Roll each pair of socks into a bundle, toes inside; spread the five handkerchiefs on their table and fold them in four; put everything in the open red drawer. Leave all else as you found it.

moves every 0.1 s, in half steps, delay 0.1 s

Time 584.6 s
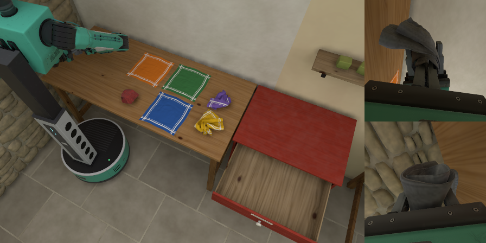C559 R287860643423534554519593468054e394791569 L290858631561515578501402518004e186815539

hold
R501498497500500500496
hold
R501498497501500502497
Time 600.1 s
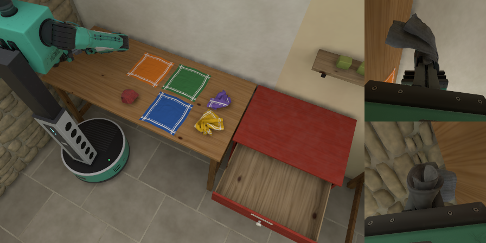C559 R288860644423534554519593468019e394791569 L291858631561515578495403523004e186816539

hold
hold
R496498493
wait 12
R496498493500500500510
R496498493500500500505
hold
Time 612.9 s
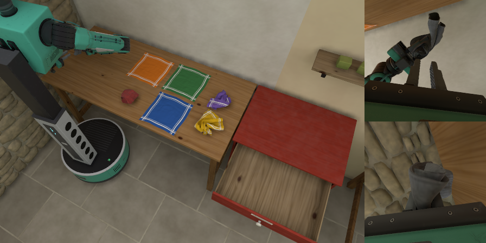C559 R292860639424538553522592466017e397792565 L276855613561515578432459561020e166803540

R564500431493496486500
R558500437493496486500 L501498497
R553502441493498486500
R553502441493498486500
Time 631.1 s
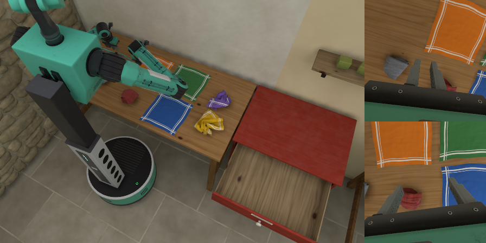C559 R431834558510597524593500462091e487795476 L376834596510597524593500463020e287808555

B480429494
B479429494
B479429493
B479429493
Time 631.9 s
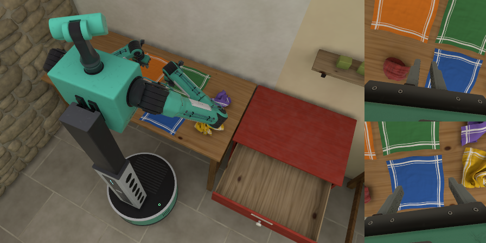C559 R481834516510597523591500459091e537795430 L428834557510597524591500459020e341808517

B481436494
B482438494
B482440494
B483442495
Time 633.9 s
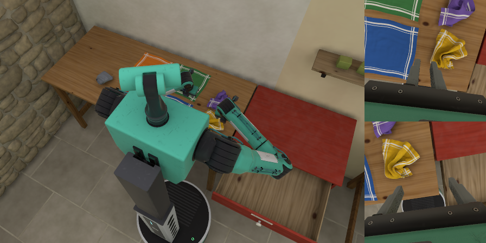C559 R554834452512597523589500454091e602795366 L503834495512597523589500454020e410808463

hold
hold
hold
R499506498e499508503 L499506498e503508501
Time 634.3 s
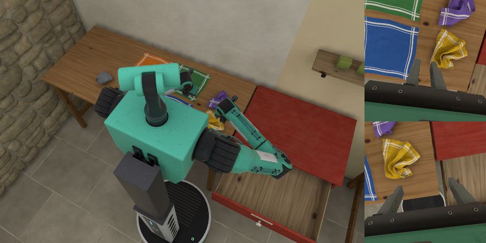C559 R554834452512597523589500454091e602795366 L503834495512597523589500454020e410808463

R497520499e499522503 L497522499e503522501
R497536499e499536503 L497536499e501536502
R499548498e498544501 L499546498e500542500
R499550498e497544499 L499548498e502544499
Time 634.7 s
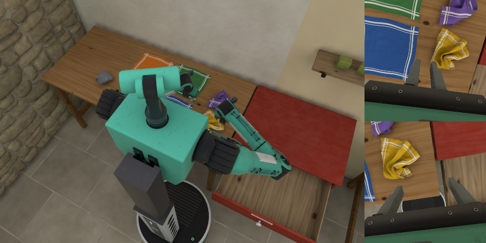C559 R553838452512597523589500454091e602799365 L503838495512597523589500454020e410813462

R499544498e498542501 L499546498e502542499
R497538499e499540503 L499540498e503540501
R496538497e499540503 L496538497e503540501
R499538498e501540502 L497538499e501540502
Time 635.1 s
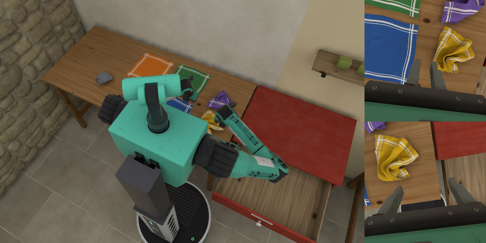C559 R554849452512597523589500454091e601809365 L503849495512597523589500454020e410822462

R499538498e501540502 L499538498e504540503
R499536498e499540503 L499536498e504540503
R499530498e500540504 L499528498e505538504
R497516499e501528506 L499516498e505526504
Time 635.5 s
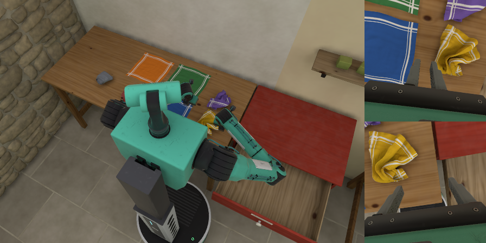C559 R554857452512597523589500454091e602817365 L503857495512597523589500454020e410831462

R497502499
hold
hold
hold
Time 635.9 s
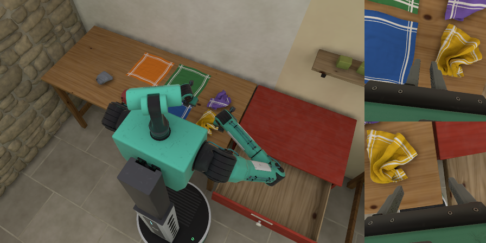C559 R553860452512597523589500454091e602821366 L503860495512597523589500454020e410835463

R500500500500502500495 L498500501
R501508511499512503500 L501502506498502501500
R501514524497522504490 L505504511496506502503
R499518530496528506500 L509506513496508502500
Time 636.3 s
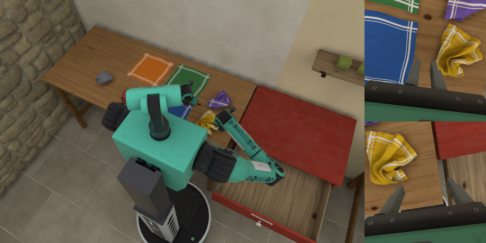C559 R554861453512597522587501451086e601822366 L503860496511597522589500454020e410834463

R499518530496528506495 L507508514497506504504
R502518526496528506500 L507508514497506504500
R502516526496528506495 L508506512496508502500
R499518525496528505500 L508506512495508503500
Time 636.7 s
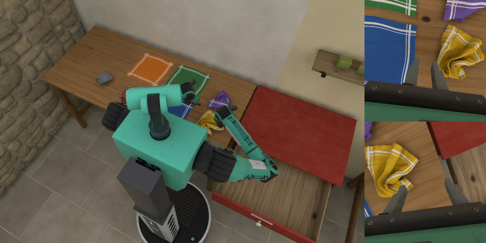C559 R554865460511598517575503433076e595825372 L505862499510598519586501449024e413833465

R500518522497528504495 L507506514496506505503
R500518522498528505500 L507506514497506504500
R499518521496528506494 L506506512496506502500
R498516519496528506500 L506508512496506502500
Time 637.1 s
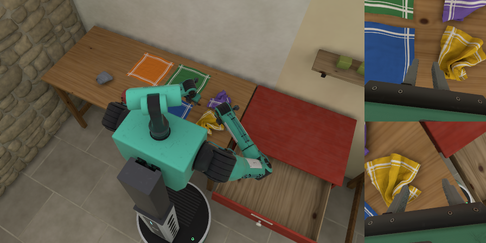C559 R554869465510599512561503421066e589829376 L507864502509598516584501445027e416831468

R497516517498526505495 L507506514496506502503
R499518516498526505500e482506518 L509506513496508502500
R500518513496528505495 L509506513497508504500
R500518513496528505500 L509506513497506504500
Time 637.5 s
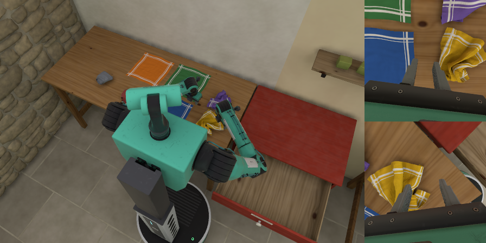C559 R554873470507600507540504408055e584831380 L509866506508599512580501440030e418830470

R497518513496528506495 L507506514496506502500
R497518508496528506500 L506508512496506502500
R496518506498528505495 L506506512497508504504
R496518506498528505500 L507506514497508504500
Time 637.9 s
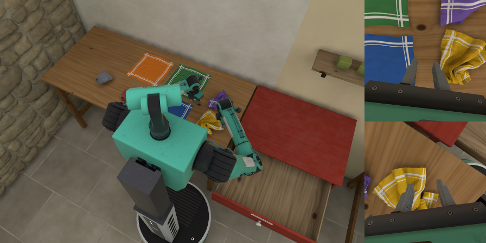C559 R554878473503600502519501402045e579833382 L510868509506599509577501436030e422828471

R498518505498526505500 L509506513496506502500
R499518503497518504500 L508506512495506503500
R497518504500512500500 L507506514496506502503
R497520504500508500500 L507506514497506504500
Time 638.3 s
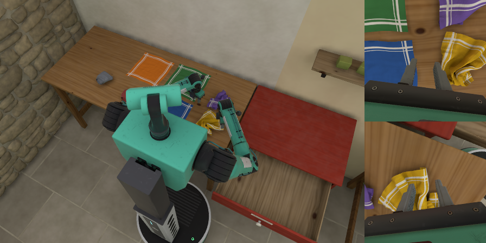C559 R554882474500600500501500400040e575835383 L512869513504600505574501432034e425826474

R496520502500508500500 L506506512497508504500
R498518501500508500500 L509504513496508502500
R497518499502508499500 L509506513496506502503
R498520501502508499500 L507506514497506504500
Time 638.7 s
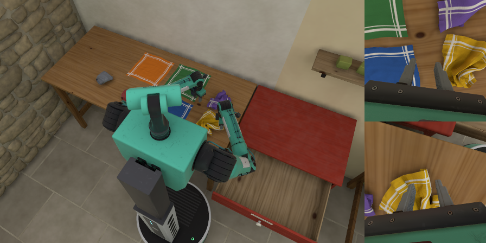C559 R553887475500600500494500400040e573836384 L514871516502600502570500428037e429824475

R500518500500506500500 L506504512497506504500
R499508498500504500500 L504502507
R499502498
hold
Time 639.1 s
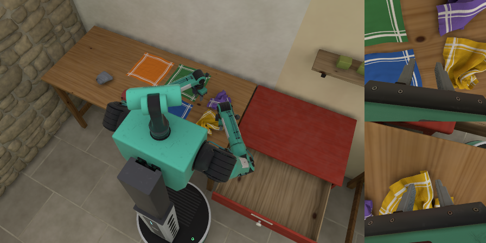C559 R553891475500600500489500401040e571837383 L516873519500600500567500426040e433822477

hold
hold
hold
R499508498
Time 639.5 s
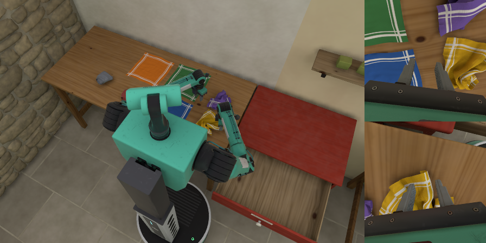C559 R553891475500600500489500401040e571837383 L515873519500600500567500426040e433822477

R500518500
R500522500e501498506
R499520498
R500520500
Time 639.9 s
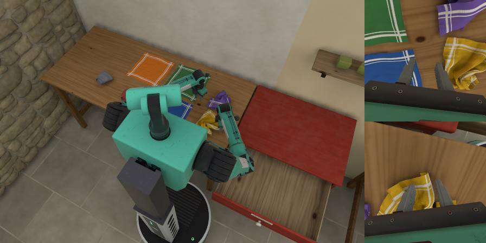C559 R553894476500600500489500401040e571837383 L515873519500600500567500426040e433822477

R500520500
R499514498
R497510499
hold
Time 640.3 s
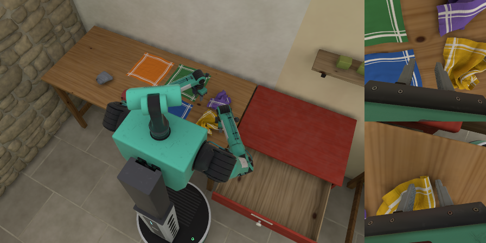C559 R553899476500600500489500401040e570838384 L516873519500600500567500426040e432822477

R499500498
R501500497500500500493
hold
hold
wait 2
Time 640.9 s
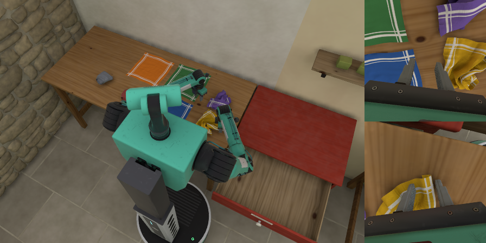C559 R553899476500600500489500401040e570838384 L515873519500600500567500426040e432822477

hold
R499500498500500500490
R499500498500500500490
R499498498500500500503
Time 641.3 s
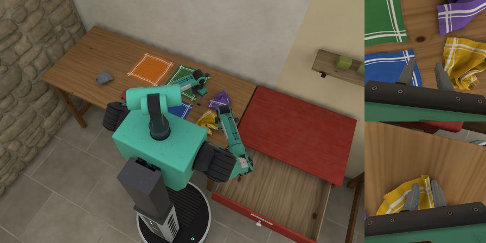C559 R553899476500600500489500401023e570838384 L515873519500600500567500426040e433822477

hold
hold
R500500500500500500490
R498500501500500500490
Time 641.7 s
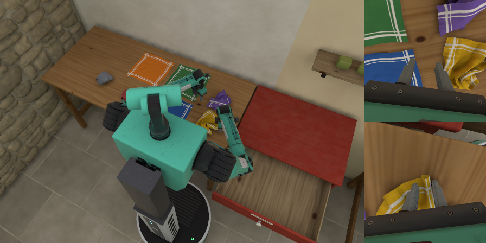C559 R553899476500600500489500401026e570838384 L516873519500600500567500426040e433822477

R499500498500500500496
R499500498500500500503
R499500498500500500492
R499500498500500500493
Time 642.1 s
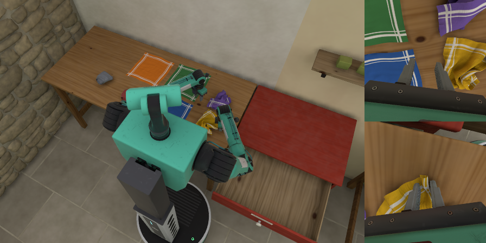C559 R553899476500600500489500401020e570838384 L515873519500600500567500426040e433822477

hold
R500500500
R500500500500500500494
hold
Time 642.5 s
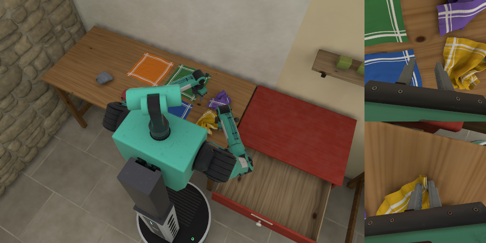C559 R553899476500600500489500401013e570838384 L515873519500600500567500426040e433822477

hold
hold
hold
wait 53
R504494498499492498500 L504502495
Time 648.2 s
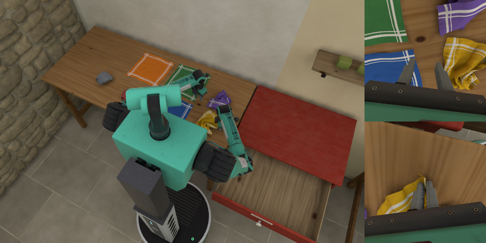C559 R553899476500600500489500401006e570838384 L515873519500600500567500426040e433822477

R505486497499482498500 L510506493
R507482496500478500495 L513508491
R509484495501478502500 L513508491
R510490497500476500500 L513510491
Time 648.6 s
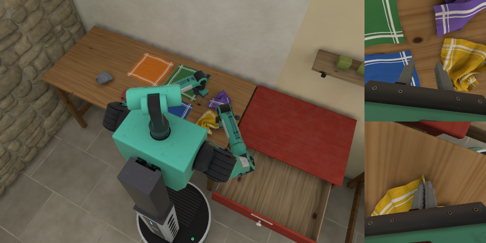C559 R555896476500600500502500400002e572837384 L518874518500600500567500426040e434823476

R510494497500470500500 L515512490
R513496498500468500500 L517514489
R517496498500468500500 L517516489
R519496497500468500500 L520518486
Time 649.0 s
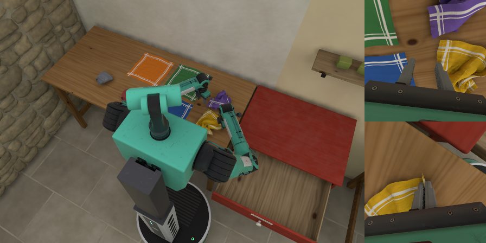C559 R557895476500600500524500403002e576835384 L521878516500600500567500426040e437823475

R519496497500468500500 L521520485
R521496498500468500500 L524522485
R524496499500468500500e526480507 L526522485
R526498498500468500500 L528524484
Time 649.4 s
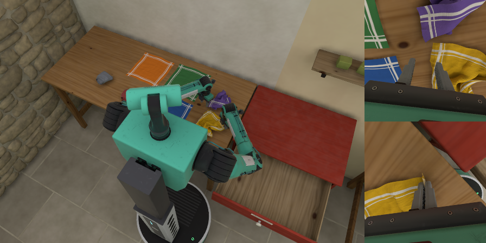C559 R561895476500600500544500410002e580832384 L526882514500600500567500426040e442824473

R528498497500468500500 L528528484
R529496499501470502500 L530530480499500498500
R528498497500472500500 L528528481
R517498498500482500500 L517516489
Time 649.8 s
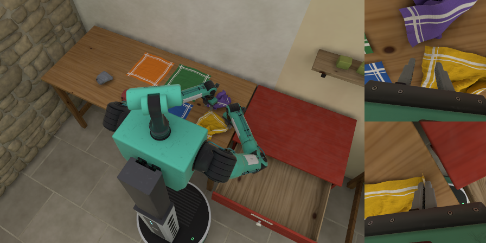C559 R569895476500600500566500425002e586828384 L533889510500600500567500426040e449824470

hold
hold
hold
hold
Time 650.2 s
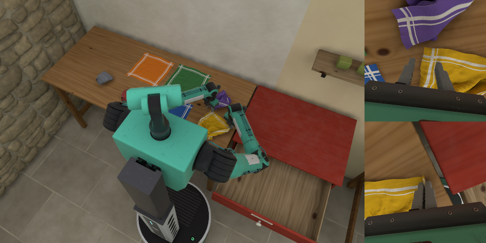C559 R570895476500600500570500429002e587827384 L535891509500600500567500426040e451824469

hold
R499500498508498507500 L503504496
R499500498517498516500 L508510494500498500497
R498500496520500521500 L512510492500496500500
